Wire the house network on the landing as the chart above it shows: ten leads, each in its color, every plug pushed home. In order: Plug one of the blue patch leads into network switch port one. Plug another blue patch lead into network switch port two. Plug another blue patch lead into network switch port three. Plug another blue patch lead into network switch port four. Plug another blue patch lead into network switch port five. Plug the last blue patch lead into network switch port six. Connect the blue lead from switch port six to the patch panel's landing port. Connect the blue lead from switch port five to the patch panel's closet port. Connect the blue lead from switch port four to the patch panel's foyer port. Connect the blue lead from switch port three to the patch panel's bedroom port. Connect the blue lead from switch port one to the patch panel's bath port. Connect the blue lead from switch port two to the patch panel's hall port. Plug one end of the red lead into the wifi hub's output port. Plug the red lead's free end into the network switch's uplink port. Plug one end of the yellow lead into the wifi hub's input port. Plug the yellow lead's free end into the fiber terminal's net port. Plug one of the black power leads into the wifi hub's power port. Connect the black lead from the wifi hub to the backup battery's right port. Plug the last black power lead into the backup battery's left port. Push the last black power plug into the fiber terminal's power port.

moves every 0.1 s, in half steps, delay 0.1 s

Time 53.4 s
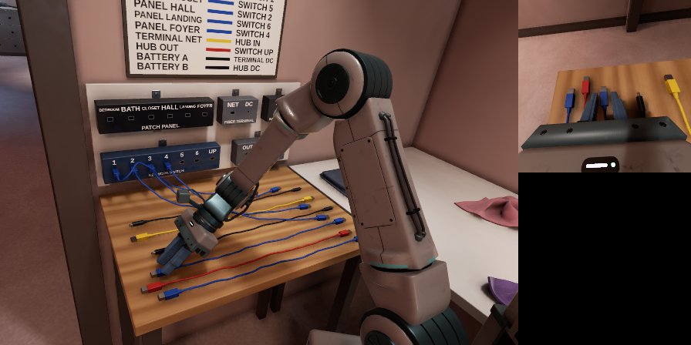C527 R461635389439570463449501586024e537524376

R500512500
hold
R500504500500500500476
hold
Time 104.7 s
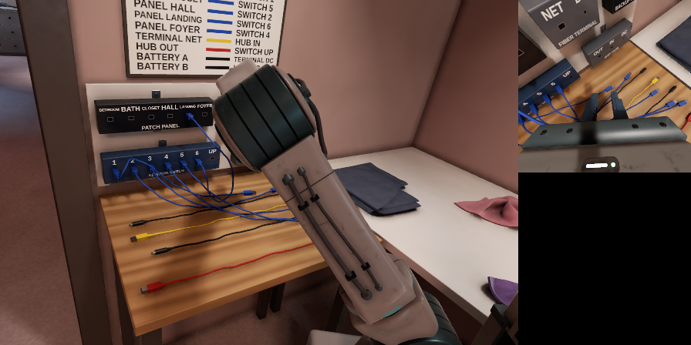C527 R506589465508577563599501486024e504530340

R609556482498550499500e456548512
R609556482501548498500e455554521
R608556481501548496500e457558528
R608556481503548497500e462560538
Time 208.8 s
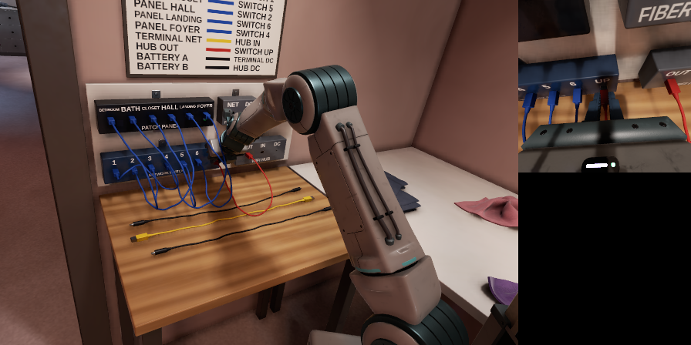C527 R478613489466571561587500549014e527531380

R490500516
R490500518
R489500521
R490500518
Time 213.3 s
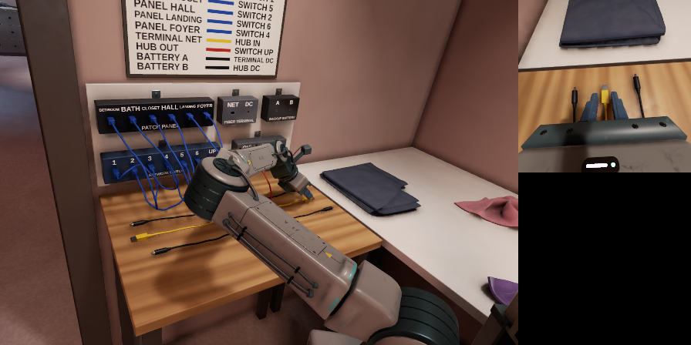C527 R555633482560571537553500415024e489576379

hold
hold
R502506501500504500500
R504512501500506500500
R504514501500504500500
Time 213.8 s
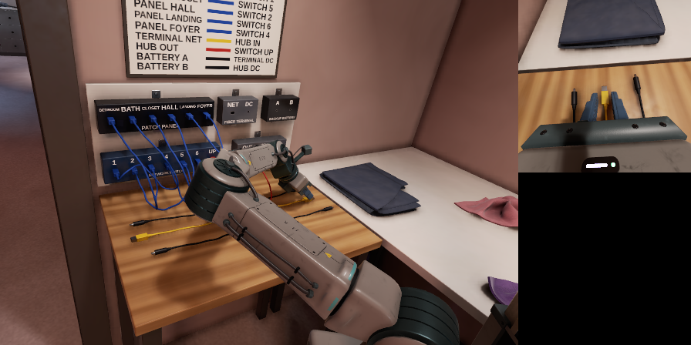C527 R555633482561571536551500414024e489577379

R502514501
R502512501
R500510500
R500506500
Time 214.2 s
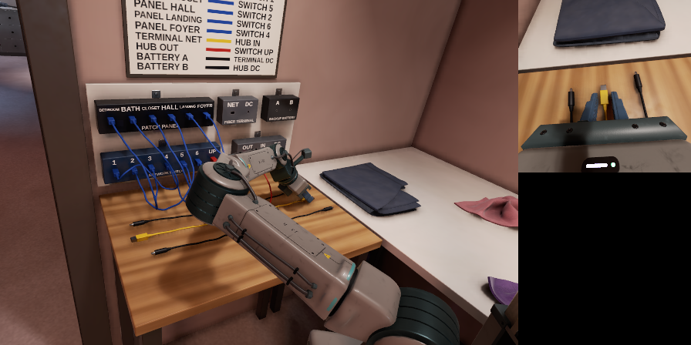C527 R556636483561571535550500413024e490579380

R500504500500500500476
hold
hold
hold
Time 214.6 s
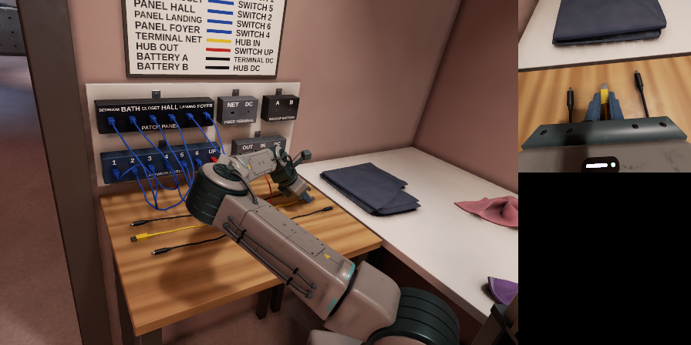C527 R556637483561571535550500413014e490580380

R503498499
R510482495
R525464489
R548450470500506500500
R570450450500510500500
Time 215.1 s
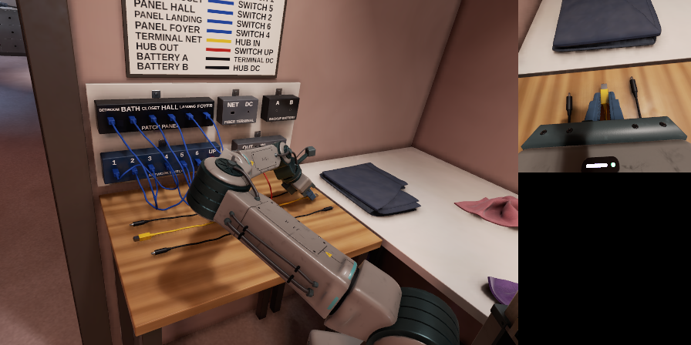C527 R560632481561571535550500413014e490577380

R584454433500512500500
R590454427500512500500e511450485
R590446433e520440486
R589432443500500500500e532424486
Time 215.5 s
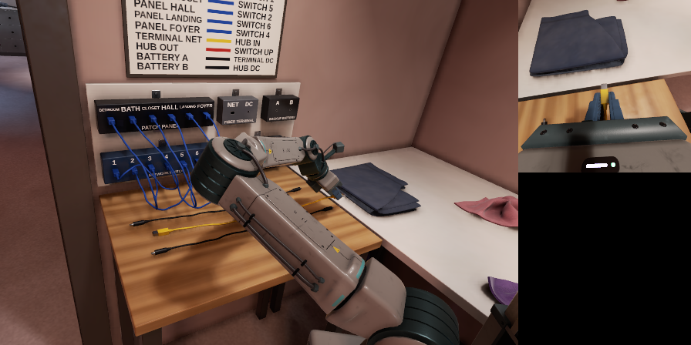C527 R577622467564571530543500409014e492566377

R587420454500492500500e546410482
R584412463501488498500
R580408470501484498500
R579404474498482499500
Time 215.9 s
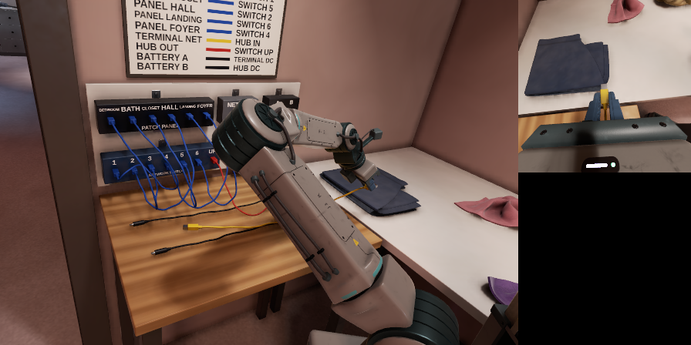C527 R595605458562571535548501412014e501547373

R575402477498478499500
R570402481500476500500
R553410488500472500500
R530424499500466500500
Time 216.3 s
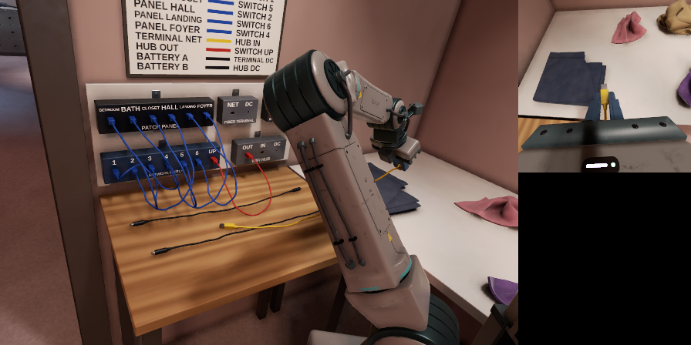C527 R611585454555571544562500422014e519526365

R495450515501460498500
R463474530503456499500
R426504543500454500500
R402528551500454500500
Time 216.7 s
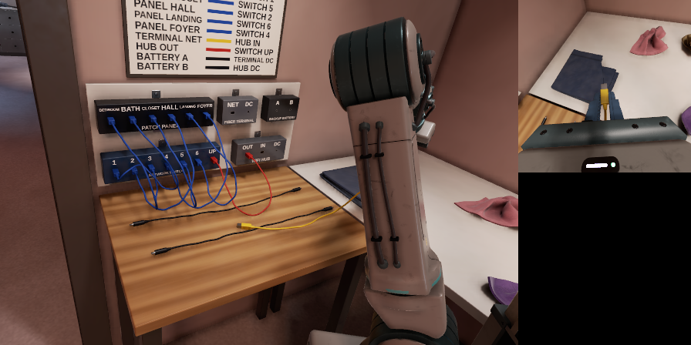C527 R608576458540571558583500443014e537513352

R391542554500458500500
R391544554499460502500
R392546552499460502500
R392548552501460503500
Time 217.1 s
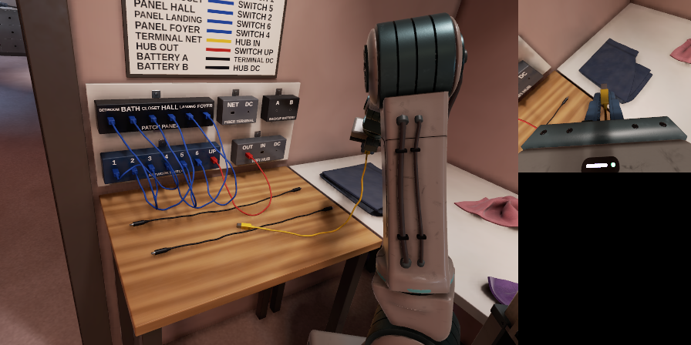C527 R585584469521571567596499471014e546511351

R390548551501462503500
R390548551499462502500
R390550551500462500500
R392548550500460500500e513522561
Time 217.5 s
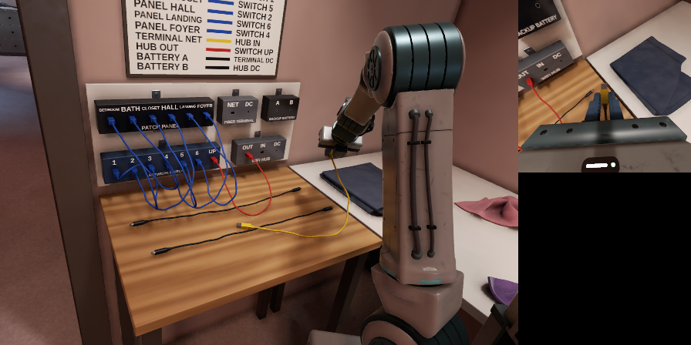C527 R562594480501571571600500499014e550512359

R392548550499460502500
R392550550499462502500
R401548551499466502500
R412542548499468502500
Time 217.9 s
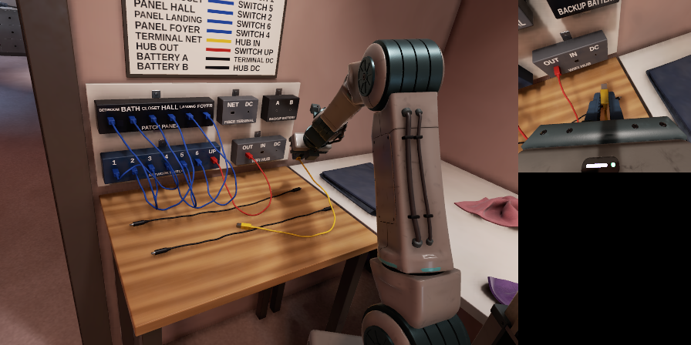C527 R540604490482571568596499526014e552517372

R429538548499472502500
R443536550499478502500
R454534550499482502500
R463530547500486500500
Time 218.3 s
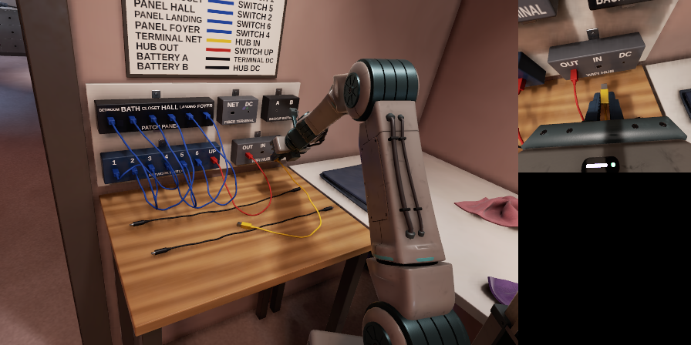C527 R525611501469571563590500544014e552526386

R478520535502490501500
R487510519
R497502508
hold
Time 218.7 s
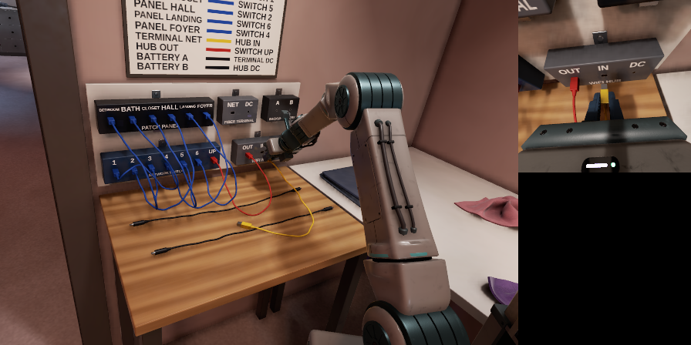C527 R521615507465571562587500549014e551533393

hold
hold
hold
R501496503498498499500
R500494506
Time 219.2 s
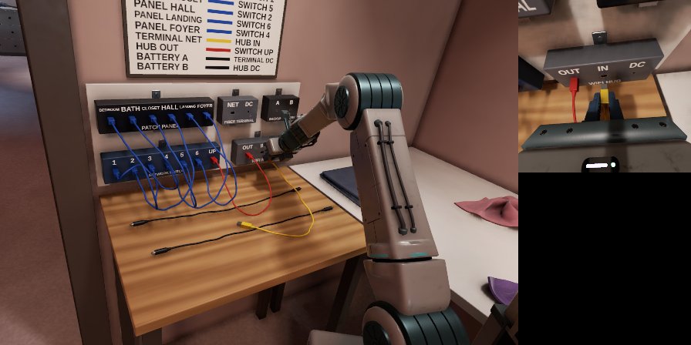C527 R521615507465571562587500549014e551533393

R497492508
R496492507
R497494509
R496498511
